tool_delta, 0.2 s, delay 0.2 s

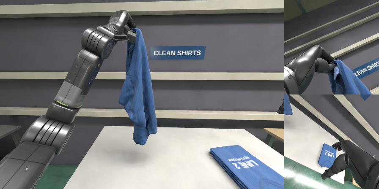R 479 159 266, 0 100 -1, 5 1 100, 96, tips 15 -12 123, 21 106 124, 4 106 125, -13 107 122, -28 104 102. L -41 -140 532, 39 8 92, -3 100 -8, 1, tips 15 -38 125, 22 -54 127, 2 -54 128, -12 -47 122, -28 -49 109. Base. Head 3 17. Camera 723, 0 30 96, 100 0 0

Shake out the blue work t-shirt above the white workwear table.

R500500500 L494512507500500500499t506454473i495530485m503517490r500500500l500499500 B500500500
